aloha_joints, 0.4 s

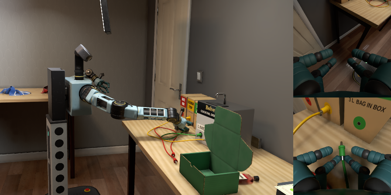R joints 56 74 -57 60 -47 51 -156, 608 -513 28, 74 41 -53, 48 -88 0, 33, tips 19 -25 109, 19 25 109, -19 12 132, -19 -10 131. L joints 116 121 -93 138 -54 66 -125, 351 282 154, 50 -65 -57, -79 -61 0, 34, tips 19 25 110, 19 -25 109, -19 -21 131, -19 21 131. Torso joints 606. Base. Camera -412 -1977 546, 44 88 -18, 90 -44 4
[2.020, 2.116, -1.628, 2.405, -0.948, 1.149, -2.176, 0.30, 0.019, 0.025, 0.110, 0.019, -0.025, 0.109, -0.019, -0.021, 0.131, -0.019, 0.021, 0.131, 0.980, 1.287, -0.991, 1.046, -0.823, 0.886, -2.722, 0.30, 0.019, -0.025, 0.109, 0.019, 0.025, 0.109, -0.019, 0.012, 0.132, -0.019, -0.010, 0.131, 0.606, 0.000, 0.000, 0.000]

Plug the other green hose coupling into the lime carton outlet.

[2.021, 2.116, -1.628, 2.406, -0.948, 1.149, -2.175, 0.30, 0.019, 0.025, 0.110, 0.019, -0.025, 0.109, -0.019, -0.022, 0.130, -0.019, 0.021, 0.130, 0.976, 1.284, -0.989, 1.044, -0.816, 0.884, -2.727, 0.30, 0.019, -0.024, 0.109, 0.019, 0.025, 0.109, -0.019, 0.019, 0.130, -0.019, -0.007, 0.130, 0.606, 0.000, 0.000, 0.000]
